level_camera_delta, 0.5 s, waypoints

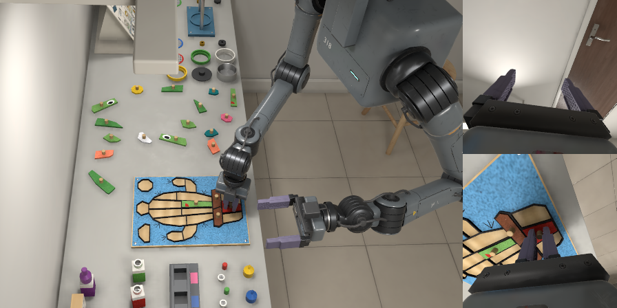R 115 1442 1041, 0 100 0, 96 0 -27, 16. L 168 1072 727, -99 3 -16, 16 0 -99, 94. Base. Camera 1470, 6 75 65, 100 -8 0

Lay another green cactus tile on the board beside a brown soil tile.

R499478502500501500505 L500500500
